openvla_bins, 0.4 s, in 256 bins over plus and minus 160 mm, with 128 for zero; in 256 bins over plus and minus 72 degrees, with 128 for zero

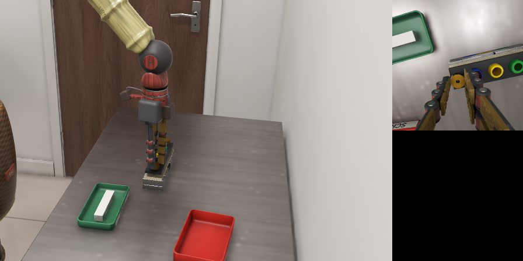R -110 74 1314, -5 90 44, 33 -40 85, 24. Camera 747, 5 -89 -45

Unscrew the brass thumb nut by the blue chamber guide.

128 128 128 132 47 88 30
